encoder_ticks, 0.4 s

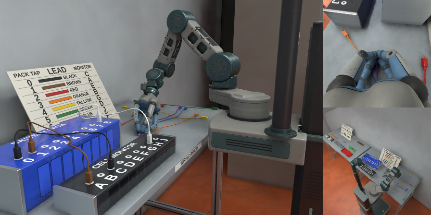R joints 39 -34 39 126 -52 23 46, 443 124 25, -17 74 -65, 78 -30 -55, 5, tips 0 -6 159, 10 0 159, 0 17 155, -17 0 156. Torso joints 593. Base. Camera -119 1043 360, 45 -87 -23, -89 -46 -1
2487,1667,2495,3486,1457,2305,2568,5,0,-6,159,10,0,159,0,17,155,-17,0,156,593,0,0,2048

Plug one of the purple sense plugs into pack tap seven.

2483,1673,2437,3496,1439,2336,2609,0,0,19,140,-28,0,131,0,-11,137,12,0,137,594,0,0,2048
